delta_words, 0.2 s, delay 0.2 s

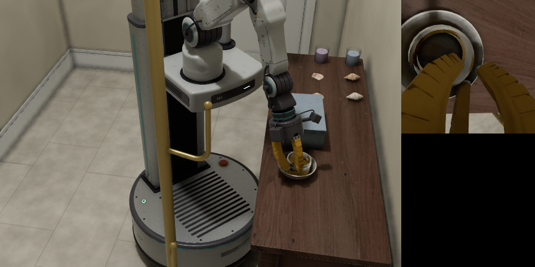R 251 926 1022, 22 91 -35, 37 -41 -83, 21. Camera 970, -1 62 79, 100 1 0

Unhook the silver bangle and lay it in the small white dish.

R left 2 up 12 away 2 close 2
